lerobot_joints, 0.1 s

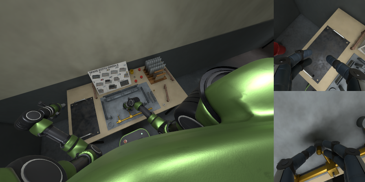R joints -19 -8 86 35 -54 118, 402 -61 46, 0 -1 -100, -41 -91 1, 15, tips 0 -17 145, 12 15 146, -12 16 146. L joints 33 1 126 36 -99 97, 481 414 356, 32 30 -90, 57 -82 -7, 30, tips 0 24 146, 12 -23 147, -12 -23 147. Torso joints 816. Base. Camera 92 -25 1003, 44 -19 -88, -39 -92 0
{"right_j1.pos": -18.7, "right_j2.pos": -8.4, "right_j3.pos": 86.0, "right_j4.pos": 34.7, "right_j5.pos": -53.8, "right_j6.pos": 118.1, "right_grip.pos": 12, "right_thumb_x.pos": 0.0, "right_thumb_y.pos": -16.8, "right_thumb_z.pos": 145.2, "right_index_x.pos": 11.5, "right_index_y.pos": 15.3, "right_index_z.pos": 146.3, "right_middle_x.pos": -11.5, "right_middle_y.pos": 15.7, "right_middle_z.pos": 146.1, "left_j1.pos": 32.6, "left_j2.pos": 1.2, "left_j3.pos": 126.3, "left_j4.pos": 36.1, "left_j5.pos": -99.1, "left_j6.pos": 97.4, "left_grip.pos": 24, "left_thumb_x.pos": 0.0, "left_thumb_y.pos": 23.8, "left_thumb_z.pos": 145.5, "left_index_x.pos": 11.5, "left_index_y.pos": -23.3, "left_index_z.pos": 146.7, "left_middle_x.pos": -11.5, "left_middle_y.pos": -23.3, "left_middle_z.pos": 146.7, "t1.pos": 815.8, "forward.pos": 0.0, "left.pos": 0.0, "turn_left.pos": 0.0}

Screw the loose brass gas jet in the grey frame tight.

{"right_j1.pos": -21.1, "right_j2.pos": -2.7, "right_j3.pos": 81.5, "right_j4.pos": 32.5, "right_j5.pos": -73.4, "right_j6.pos": 94.4, "right_grip.pos": 12, "right_thumb_x.pos": 0.0, "right_thumb_y.pos": -16.9, "right_thumb_z.pos": 145.2, "right_index_x.pos": 11.5, "right_index_y.pos": 15.8, "right_index_z.pos": 146.2, "right_middle_x.pos": -11.5, "right_middle_y.pos": 15.8, "right_middle_z.pos": 146.1, "left_j1.pos": 32.6, "left_j2.pos": 1.2, "left_j3.pos": 126.3, "left_j4.pos": 36.1, "left_j5.pos": -99.1, "left_j6.pos": 97.3, "left_grip.pos": 24, "left_thumb_x.pos": 0.0, "left_thumb_y.pos": 23.9, "left_thumb_z.pos": 145.2, "left_index_x.pos": 11.5, "left_index_y.pos": -23.3, "left_index_z.pos": 146.2, "left_middle_x.pos": -11.5, "left_middle_y.pos": -23.3, "left_middle_z.pos": 146.2, "t1.pos": 815.8, "forward.pos": 0.0, "left.pos": -0.1, "turn_left.pos": 0.0}
